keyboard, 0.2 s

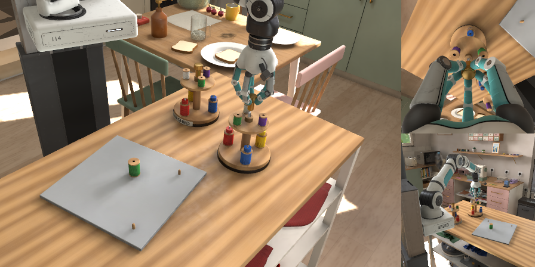R 166 548 925, 0 100 0, -64 0 77, 24, tips 0 -20 145, 20 -6 146, 12 16 146, -12 16 146, -18 -6 147. Base. Camera 754, 3 59 81, 100 -5 0

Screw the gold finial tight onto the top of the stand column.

> f1 x15
